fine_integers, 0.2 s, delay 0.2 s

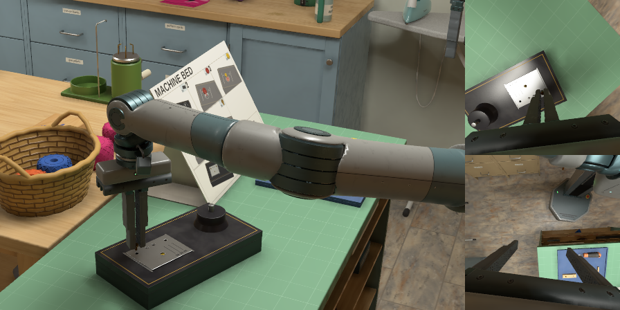R 364 -337 295, 0 0 -100, 0 100 0, 128. L 631 608 81, 0 0 -100, 48 88 0, 8. Base. Camera -193 1541 843, 50 -76 -42, -83 -56 3
36365,-33689,29515,-5,-31399,10,12800,63136,60796,8119,-7753,-30398,7,785,0,0,0

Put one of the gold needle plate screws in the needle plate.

36372,-33705,29508,-5,-31409,2,12800,63183,60611,7874,-7756,-30396,6,8,-9,-13,-3
